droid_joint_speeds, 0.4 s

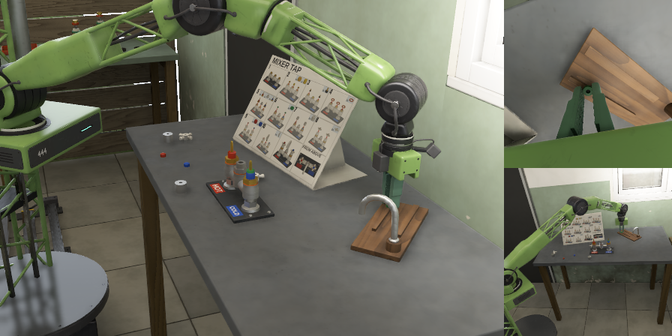R joints 6 62 53 0 65 -47, 1124 -105 17, 0 0 -100, 66 -75 0, 15. Torso joints 563. Base. Camera 1260 -1302 616, -32 86 -40, 93 35 0

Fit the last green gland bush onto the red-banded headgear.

[0.00, -0.03, 0.00, 0.00, 0.03, 0.00, 0.93, 0.000, 0.000, 0.000, 0.000]
